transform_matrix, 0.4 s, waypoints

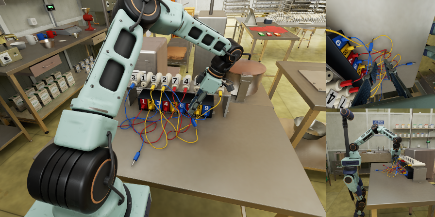R 498 -214 1016, 1 39 -92, -100 4 0, 25. Base. Camera -110 -181 1465, 79 13 -60, 14 -99 -3
matrix: -0.039 -0.999 0.015 0.498 -0.921 0.041 0.388 -0.214 -0.388 0.001 -0.921 1.016; gripper: 0.025
base: 0.000 0.000 0.000

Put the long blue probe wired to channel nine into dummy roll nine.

matrix: -0.464 -0.818 0.339 0.489 -0.659 0.575 0.486 -0.272 -0.593 0.002 -0.806 0.988
